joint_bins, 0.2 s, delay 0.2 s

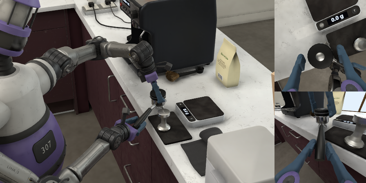R joints 47 -14 -82 75 -129 20 10, 349 359 18, 8 97 -25, 95 -14 -26, 25. L joints -22 74 34 125 -112 99 60, 369 500 84, 25 19 -95, 61 -80 0, 90. Torso joints 251. Camera 1050 -983 1067, -40 76 -51, 89 45 -2

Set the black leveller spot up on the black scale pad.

128 128 128 128 128 128 128 0 128 127 129 129 127 128 128 240 128
